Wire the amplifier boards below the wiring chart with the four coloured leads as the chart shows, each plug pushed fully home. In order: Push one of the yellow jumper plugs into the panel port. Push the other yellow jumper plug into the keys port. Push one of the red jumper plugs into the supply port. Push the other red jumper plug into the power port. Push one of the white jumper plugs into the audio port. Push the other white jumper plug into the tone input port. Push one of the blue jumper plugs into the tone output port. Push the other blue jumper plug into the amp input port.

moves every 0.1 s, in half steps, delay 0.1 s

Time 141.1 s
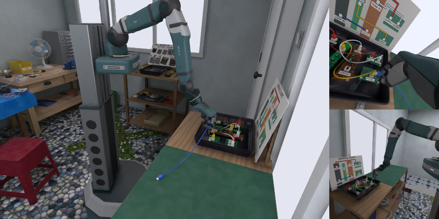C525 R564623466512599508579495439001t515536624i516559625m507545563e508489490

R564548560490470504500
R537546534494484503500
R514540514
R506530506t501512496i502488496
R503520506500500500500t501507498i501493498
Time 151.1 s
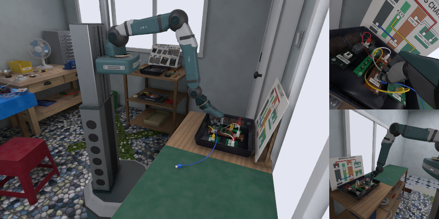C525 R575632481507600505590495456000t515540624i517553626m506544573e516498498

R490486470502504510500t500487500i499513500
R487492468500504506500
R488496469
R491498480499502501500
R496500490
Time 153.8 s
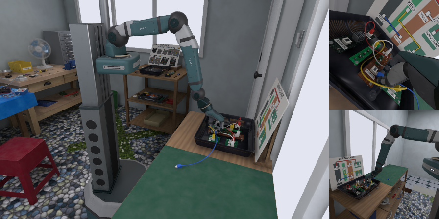C525 R573637476499600497594500466002t515533625i516557626m506544574e516502496

Rt501512496i502489496m500500497
R499500499503504497500t501513496i502489496m500500497
R496500496507514493500i502488496m500500497
R494502494510520490500m500500497
R494502494511522489500t501513496i502487495m500500497
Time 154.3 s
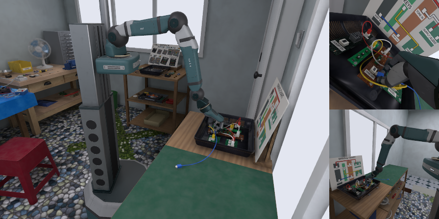C525 R572638475503600502591498458001t515535624i517557626m506544569e515503495

R497502497508516491500m500500497
R501502504504506496500
R506496511i501487495m500500497
R509484514500496500500
R510478518m500500497
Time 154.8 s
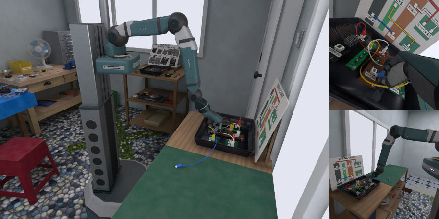C525 R573636477507600506588496453001t512535624i516557625m506544565e516502495

R512484522500496500500
R510486518500496500500
R504484510
R500486503
R496490499
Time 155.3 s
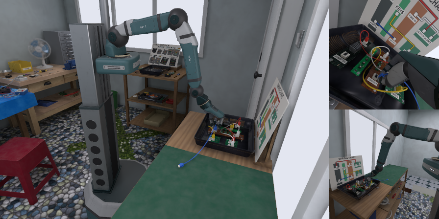C525 R575632480507600506589496455001t513534624i516557625m506544563e515498498

R494494497
hold
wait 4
R500500497
hold
R499500499500500500500
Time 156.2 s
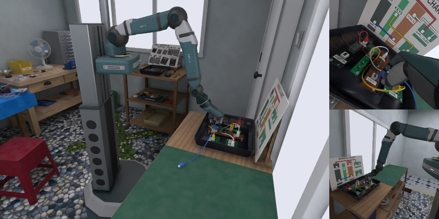C525 R574631480507600505589496454001t514534624i516557625m506544563e515498497

hold
hold
R504498507504504496500
R510498513507508493500t503511497i502489497m500501500
R509502508506506494500i502490497
R506506503t502510498
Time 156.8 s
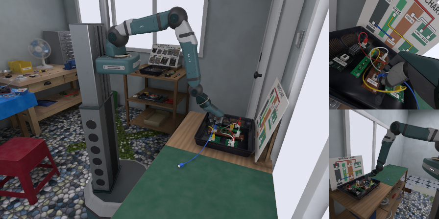C525 R575631481510599508587495451001t514534624i516557626m506545563e516498498

R503508500t501509497i501490496
R501506501
R501504507t502509497i501491497
R501504507i501492498
R501502504
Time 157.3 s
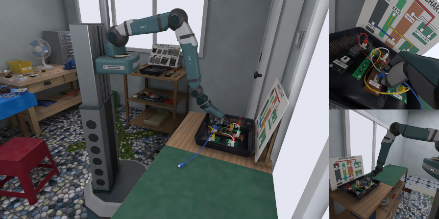C525 R576632482511599509587495451002t514534624i516557625m506545563e516499498

R500502503
hold
hold
R499506501t503517495i503482493m500500501
R499510501t505529488i506471485m500499502
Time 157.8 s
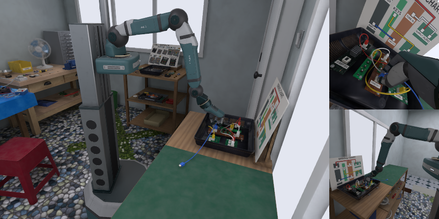C525 R576633482511599509587495451002t514534624i516557626m506545563e516499499

R497514500t506537482i508464479m500500501
R497516500
R497516500t506537481i508465479m500500499
R499516501i508464479m500500499
R499514501
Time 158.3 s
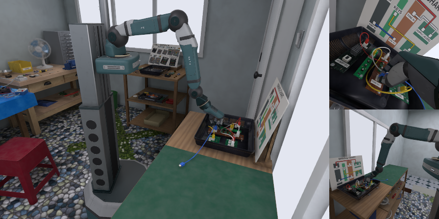C525 R576634482511599509587495451000t513536624i516556625m507545564e516501498

R496514501
R497518500
R497518500500500503500
R497520500
hold
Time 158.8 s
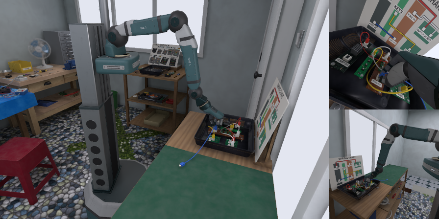C525 R576635482511599509587494451000t513536624i516557626m507545563e517502498

hold
hold
R500508500t506532485i507467482
R497512500t504516494i503483492m500499504
R494512500t502497500i500504499m500497506
R494510500t502490501i499511500m500499506
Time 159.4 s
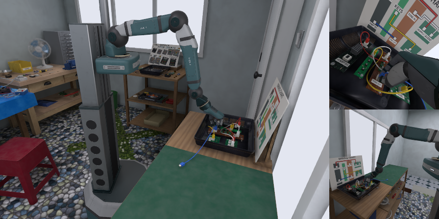C525 R576635482511599509587495451000t514536624i516559625m507543567e517501498

R497508500t501488501i499512500m500500504
R500496500i499510500m500500504
R500474500t500497500i500503500m499500505
R499452499i500499500m499501506
R489430486499502501500m500501503
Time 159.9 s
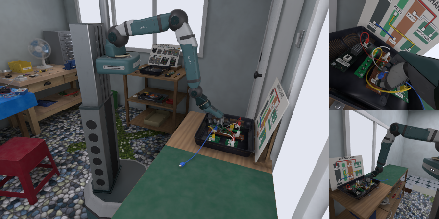C525 R575631482510599509587495451016t515525624i515570625m506543574e515497499

R474420466497504503500m500501500
R451442441496508504500m500500499
R431472419494512506500
R423490408496514507500
R420496402496516507500
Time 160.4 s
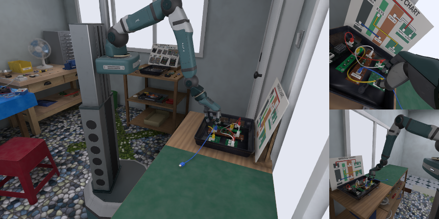C525 R561618465507600504583496444016t515525624i515569625m506544574e506483490

R420498402494516509500
R418498401494514509500
R417498402494514509500
R417498402496516507500
R418502400496516507500
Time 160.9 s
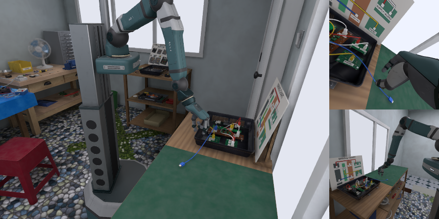C525 R540617439500600499574499432016t515525624i515569625m506544574e494482476

R420510405496514507500
R428532416497514506500
R441550431499512504500
R458552451497508503500
R474540469499506501500
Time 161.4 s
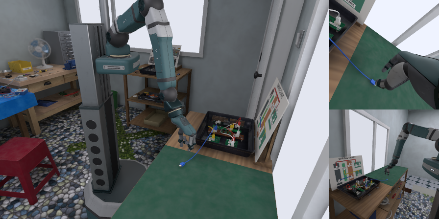C525 R523626419495600497565501424016t515525624i515569625m506544574e486490463

R486522486
hold
hold
hold
R503518500497496500500
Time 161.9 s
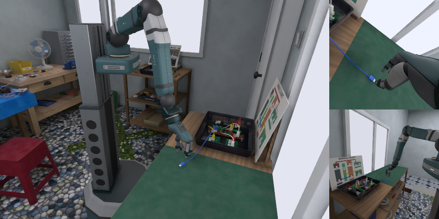C525 R521629417495600497564501423016t515525624i515569625m506544574e486493462

R508536500496492501500
R510548501496492501500
R507550501496494501500
R501540501
R500524500
